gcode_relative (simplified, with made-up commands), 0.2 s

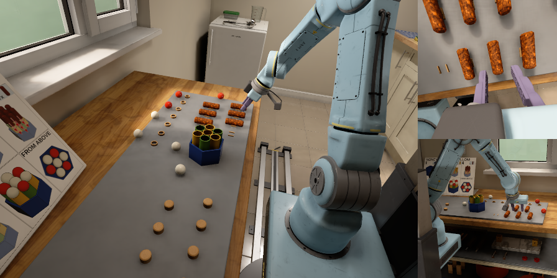R 322 -373 69, 42 -1 -91, 0 -100 1, 38. Base. Camera 291 450 495, 15 -80 -59, -97 -24 8

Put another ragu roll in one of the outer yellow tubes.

G91 G1 X1.3 Y-1.0 Z-11.5 A0.0 B0.0 C0.5 S38.4
